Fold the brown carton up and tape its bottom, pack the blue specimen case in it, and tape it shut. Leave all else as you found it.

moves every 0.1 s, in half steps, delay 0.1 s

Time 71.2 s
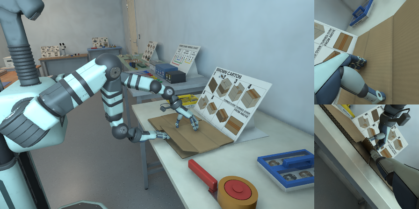C522 R488628439533593514586464536023t546588562i522619584m504628588r486620584e455527409 L529618464502600499408502538081t513506603i518411604m503410605r489410602e437552483

Rm500508487 Lm500511503
Ri500500499m500509486
Rm500506492
hold
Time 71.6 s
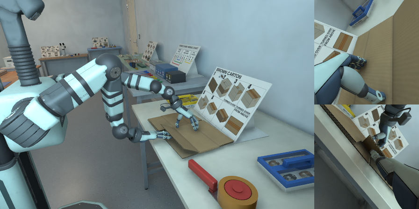C522 R488628439532594514586465536024t546588562i522618584m504630581r486621584e455526409 L529618464502600499408502538081t513506603i518411604m504410605r489410602e437552483

R502492501i500500499m500504495
R504480501500500500500i500504496m500504496
R510468504499500502500m500504495 Lm499511504
R519460509497500503500m500504495
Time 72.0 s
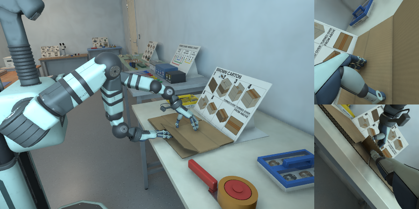C522 R488626439532594514586465536023t546588562i522616586m504630582r486621584e454525408 L529618464502600499408502538081t514506603i518411604m504410605r489410602e437552483

R526458513497500503500
R534460516500500503500i500500499m500508490 Lm499511503
R532468515500498503500m500509490
R525480511
